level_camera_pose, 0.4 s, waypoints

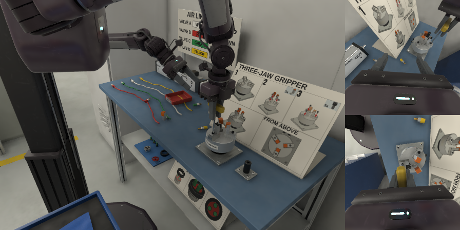R 145 405 674, 0 100 0, 84 -1 55, 17. L 78 377 884, 71 61 -35, -45 0 -90, 80. Base. Camera 581, 0 51 86, 100 0 0
R536601419500600500584499555017 L519594471571561465455500410080 B500500500

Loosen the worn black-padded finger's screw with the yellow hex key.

R536600419500600500599500512000
